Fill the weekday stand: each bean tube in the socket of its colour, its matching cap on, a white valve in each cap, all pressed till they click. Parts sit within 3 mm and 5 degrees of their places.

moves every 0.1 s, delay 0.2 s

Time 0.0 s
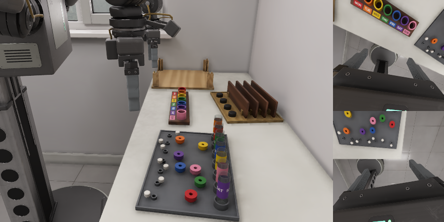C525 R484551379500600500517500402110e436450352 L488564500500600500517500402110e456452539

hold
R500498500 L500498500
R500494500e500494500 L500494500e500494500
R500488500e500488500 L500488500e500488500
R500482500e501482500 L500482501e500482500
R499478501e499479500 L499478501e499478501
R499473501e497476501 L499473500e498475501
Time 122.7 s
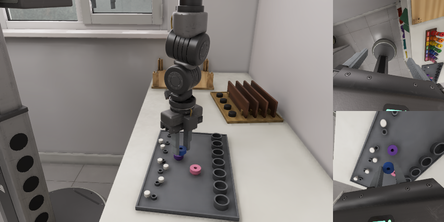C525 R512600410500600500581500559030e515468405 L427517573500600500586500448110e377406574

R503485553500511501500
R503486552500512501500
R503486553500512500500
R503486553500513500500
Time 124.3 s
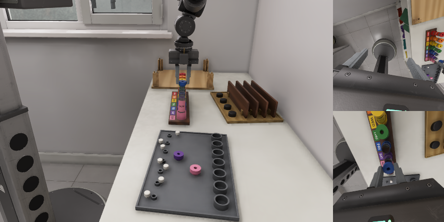C525 R518582498500600500600500497030e526488443 L427517573500600500586500448110e377406574

R500511509500501499500
R500508502
hold
hold
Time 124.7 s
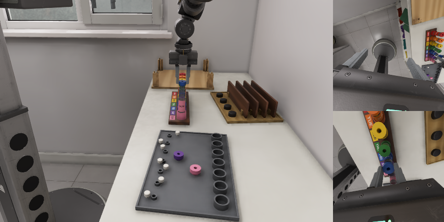C525 R518586503500600500600500494030e526491449 L427517573500600500585500448110e377406574

hold
R499502500
R499504499
R499506499
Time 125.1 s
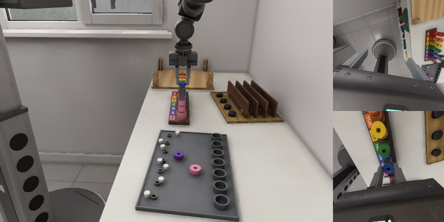C525 R518586503500600500600500494030e526492449 L427517573500600500586500448110e377406574

R500507499
R500507499
R500507500
R500507500
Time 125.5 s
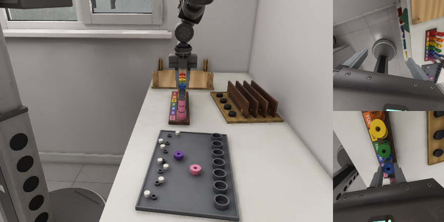C525 R518589503500600500600500494030e525493449 L427517573500600500586500448110e377406574

R500508500
R500511499
R500513499500500501500
R500516499
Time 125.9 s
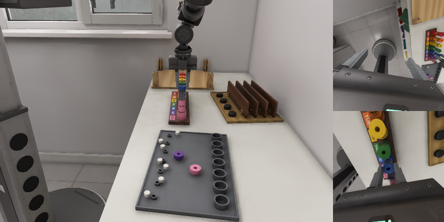C525 R518590503501600500600499494030e525494450 L426517573500600500586500448110e377406574

R500518498
hold
hold
hold
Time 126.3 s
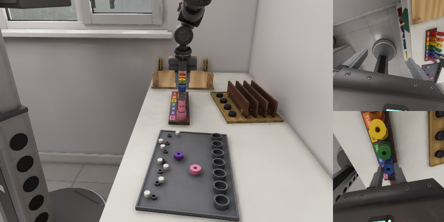C525 R518591503501600501600500494030e525494450 L426517573500600500585500448110e377406574

R500507498
R500501498499500501515
R501500498
hold
hold
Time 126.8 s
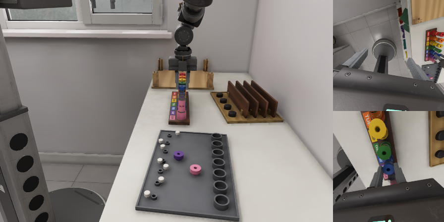C525 R518591503500600500600500494038e525494449 L427517573500600500586500448110e377406574

R498497500
R499491500
R500485498
R500481490
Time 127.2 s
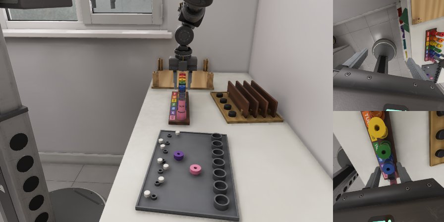C525 R518590503500600500600500494045e525494449 L427517573500600500586500448110e377406574

R498481479
R497489463
R495499451
R495505444
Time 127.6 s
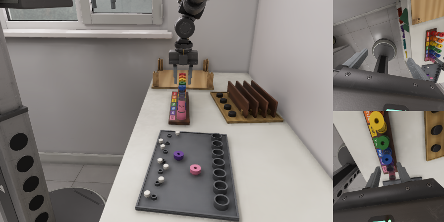C525 R517583495500600500600500494045e525488440 L427517573500600500586500448110e377406574

R495507444
R495509445
R495511446
R495513447
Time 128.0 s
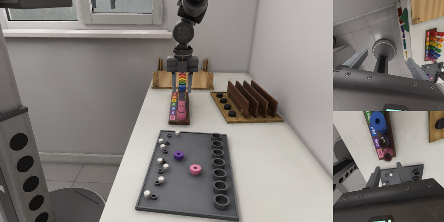C525 R515586471500600500600500494045e522480422 L427517573500600500585500448110e377406574

R496516447
R496519447
R496521447
R495521448
